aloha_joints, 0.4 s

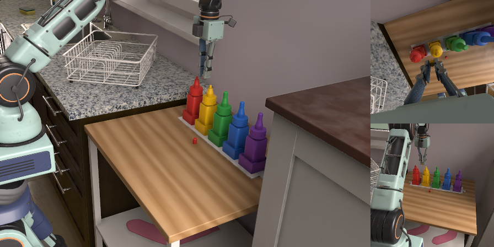R joints -6 47 0 55 0 79 6, 660 71 225, 0 0 -100, 0 -100 0, 14. Torso joints 401. Base. Camera -85 -1015 700, 47 75 -46, 86 -51 5
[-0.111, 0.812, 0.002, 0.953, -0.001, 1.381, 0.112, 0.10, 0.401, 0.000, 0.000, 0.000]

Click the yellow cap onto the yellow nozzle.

[-0.080, 0.863, -0.001, 0.874, -0.001, 1.405, 0.079, 0.00, 0.401, 0.000, 0.000, 0.000]
